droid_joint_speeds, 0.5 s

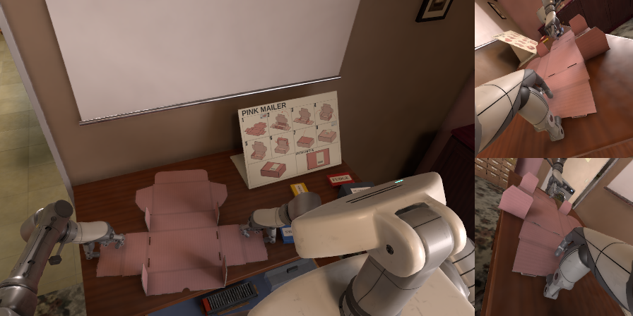R joints 26 47 -58 122 34 -47 16, 511 -92 767, 8 11 -99, 54 83 13, 29, tips 15 19 122, 17 81 123, 6 47 80, -10 44 71. L joints 36 57 -39 78 110 -67 -75, 617 362 767, 2 -13 -99, -12 98 -13, 28, tips 15 -19 122, 17 -80 124, 6 -47 80, -11 -43 71. Torso joints 710. Base. Camera -63 258 1745, 67 -30 -68, -36 -93 6

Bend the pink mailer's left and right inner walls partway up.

[0.04, 0.01, 0.02, 0.06, 0.02, -0.07, 0.04, 0.84, 0.000, 0.007, 0.000, 0.000, 0.000, 0.000, 0.000, 0.000, 0.000, 0.000, 0.000, 0.000, 0.00, 0.05, 0.01, 0.12, -0.01, 0.01, 0.10, 0.84, 0.000, -0.003, 0.000, 0.000, 0.000, 0.000, 0.000, 0.000, 0.000, 0.000, 0.000, 0.000, 0.000, 0.000, 0.000, 0.000]
